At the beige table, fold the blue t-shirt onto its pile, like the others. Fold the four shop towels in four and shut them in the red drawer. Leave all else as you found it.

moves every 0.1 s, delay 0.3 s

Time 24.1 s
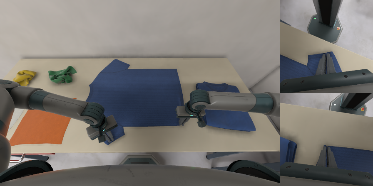C554 R566673313500600500400500499005e646588293 L463673288508599486415499447006e375590307 E500555

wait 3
R499499499499500501500 L500497501499500500500
R499497500498500501500 L500491502498500500500
R499492502496500501500 L500482505495500499500
R499487503494500500500 L500473507493500499500
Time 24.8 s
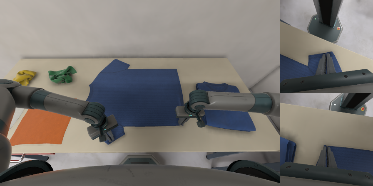C554 R566673313501600500400501499005e646588293 L463673288508599486415499447006e376590308 E500555

R499481505493500500495 L500465511491500499500
R499479507491500500500 L500460515489500500500
R500478509490500500500 L500458520488500500500
R499478512490500500500 L500457525488500500500
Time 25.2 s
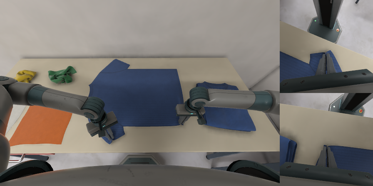C554 R565671313500600496400500499005e646587293 L463667290508598481415497447005e375586309 E500555

R499479514490500500500 L500459529489500500500e502467512
R499480515490500500500 L500461532490500500500
R500482516490500500500 L500464536491500500500
R500484518490500500500 L500467538491500500500
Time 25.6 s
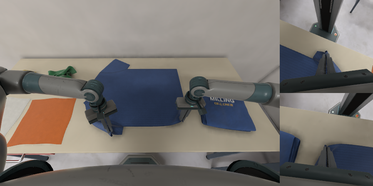C554 R565664316500599486400500499003e644583297 L463655296508595470415491448005e374577312 E500555

R500485519489500500500 L500470541491500500500
R500486520488500500500 L500473542492500500500
R499487521488500500500 L500476544492500500500
R499490521488500500500 L500480545493500500500
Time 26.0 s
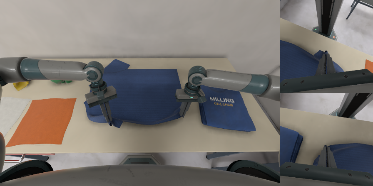C554 R565660322500597475400500499003e642581302 L463645307508591460415486449005e376569315 E500555

R499493522489500500500 L500486547494500500500
R500495522490500500500 L500492548495500500500
R500498522490500500500 L500497548496500500500
R500499522491500499500 L500499547496500500500e526498517
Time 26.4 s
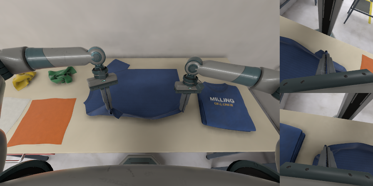C555 R565656328500593463400499499003e637579307 L463638321509588452415481450005e380565319 E500555

R500500520492499499500e476501520 L500501544
R500500518493499499500 L499502539498500500500
R500500514495500500500 L499502531
R499499510496500500500 L499502523
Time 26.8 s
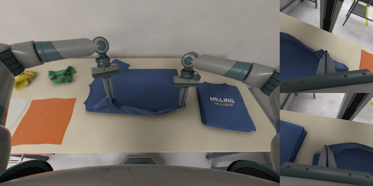C555 R565655335500588453400499500003e631580313 L463636336509585448415479452005e386564323 E500555

R500499506 L500501514
hold
hold
hold
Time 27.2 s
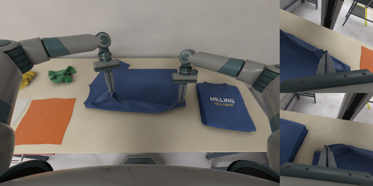C555 R565656339500585447400500499003e626580316 L463637345509584446415478452005e392564327 E500555

hold
hold
hold
hold
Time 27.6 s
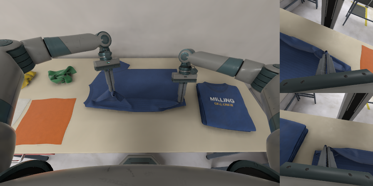C555 R565656340500585447400500499003e624580317 L463637347509584447415478452005e394564328 E500555

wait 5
R501500501499500500500 L497500503
R503500503497500500500 L493502508
R506501507495500500500 L489506516
R508501511493500500500 L486510523
R509502514493500500500 L486513527501500501500
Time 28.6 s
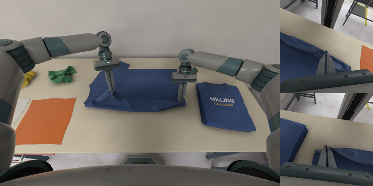C555 R565656341500585447400500499003e624580317 L463637347509584447415478452005e394564328 E500555

R508503514493500499500 L488515528502500501500
R506504514494500499500e477502514 L491517528503501501500
R505505514494500499500e476500514 L493519527504501500500
R504506514495500500500e474498517 L495522527505500500500
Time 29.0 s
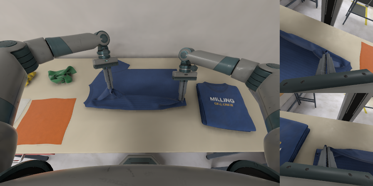C555 R568656344500580441400499499003e621581319 L459641354509584447415478452005e395566328 E500555

R503506514495500500500e473498516 L496523526505500500500
R503506512 L497521522505500500500
R501504510498500499500 L498517517505500500500
R501503505 L499511510
